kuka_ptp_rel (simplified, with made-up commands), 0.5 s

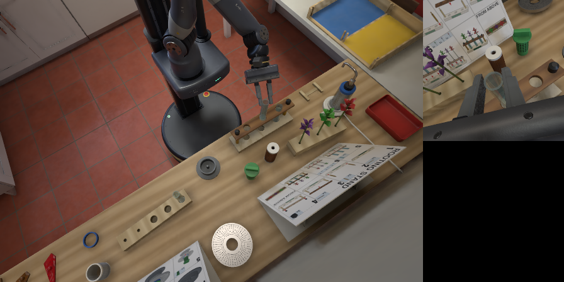R joints -37 21 117 -83 45 -55, 472 116 1035, 75 -31 -59, -39 -92 -1, 25. Torso joints 531. Base. Camera 820 -246 1815, -39 14 -91, 53 84 -10

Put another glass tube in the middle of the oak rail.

PTP_REL {A1 0.02, A2 9.83, A3 1.61, A4 -11.70, A5 -0.23, A6 16.33}
GRIP(20.2)
